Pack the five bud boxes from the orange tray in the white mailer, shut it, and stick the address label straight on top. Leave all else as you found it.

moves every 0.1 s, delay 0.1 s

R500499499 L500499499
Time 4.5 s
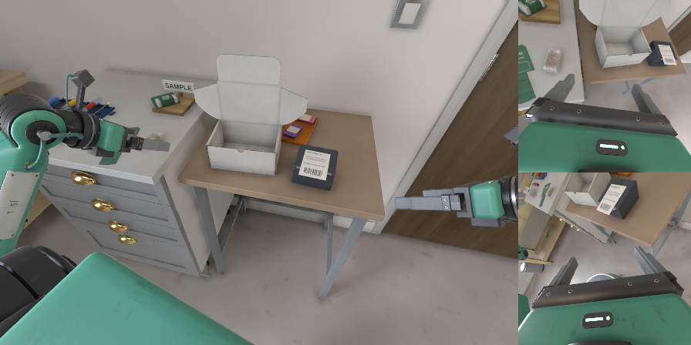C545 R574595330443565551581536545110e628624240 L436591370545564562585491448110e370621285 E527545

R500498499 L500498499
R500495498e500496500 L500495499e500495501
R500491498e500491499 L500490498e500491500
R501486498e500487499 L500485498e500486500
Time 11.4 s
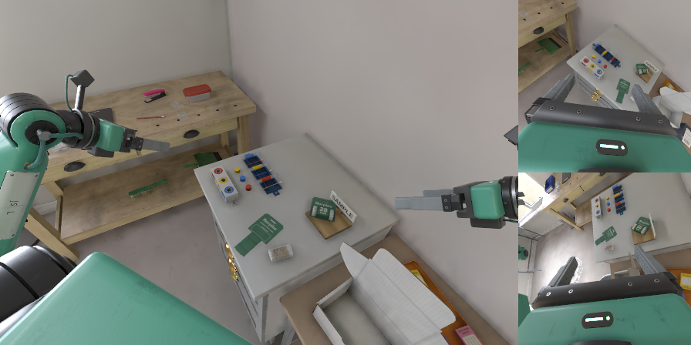C545 R574595330443565550581536545110e628624240 L436591370545564562585490448110e370621286 E527545

hold
hold
E493502
E471510
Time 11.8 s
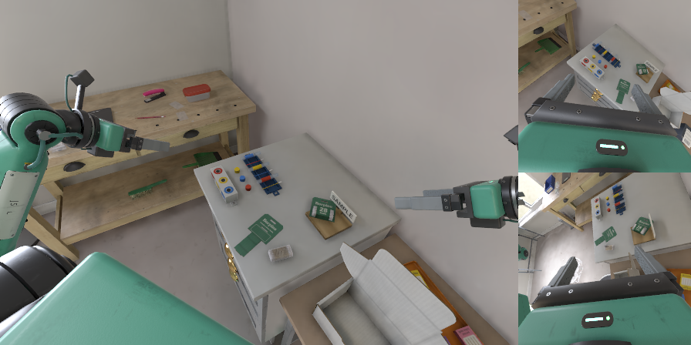C545 R574595329443565550581536545110e628624240 L436591370545564562585490449110e370621285 E527545

E439520
E407531
E387537
E386537
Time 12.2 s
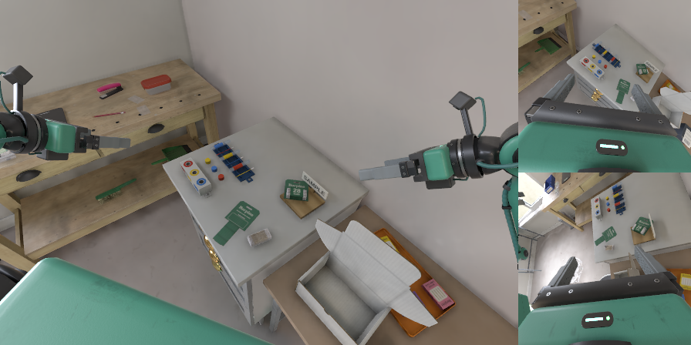C550 R546593346432565534567536565110e622623274 L403589349527564572596490473110e361620250 E512550

E405531
L501499499 E438521
hold
hold
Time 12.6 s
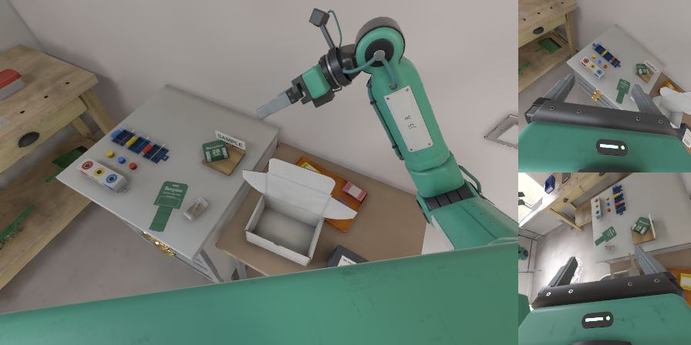C557 R501592357424565506538536585110e598621318 L367587306498564577599490510110e365618199 E490557

hold
hold
hold
hold
R504506502501501500497
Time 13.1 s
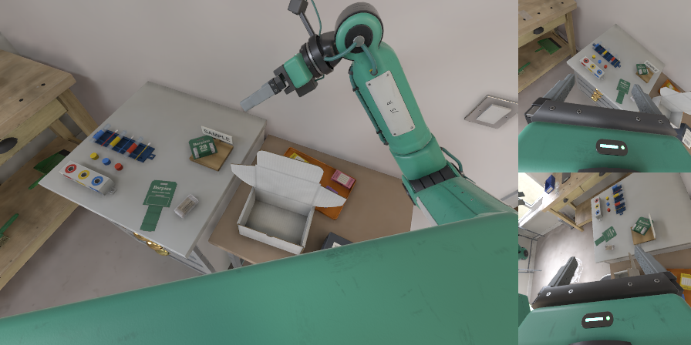C557 R498591357424565504535536586110e596621321 L365587303496564576599490513110e366618195 E489557

R508515505501501499460
R514527509502502499460
R519536513504504499478
R523543515504505498500
